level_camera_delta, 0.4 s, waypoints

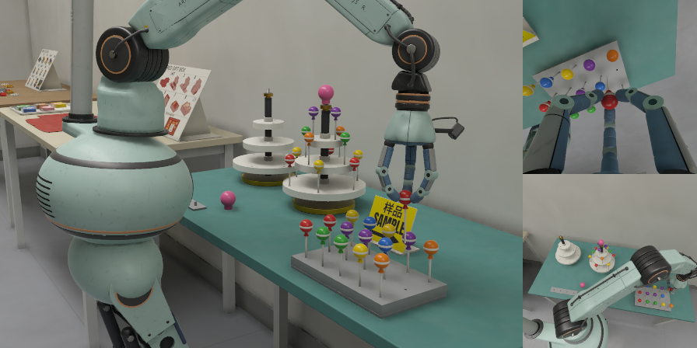R 258 306 1072, -4 99 -12, -31 -12 -94, 22, tips 0 -19 146, 16 9 146, -17 9 147. Base. Camera 499, 0 24 97, 100 0 0

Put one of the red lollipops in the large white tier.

R487457635504474501485t500508497i490494495m511493494
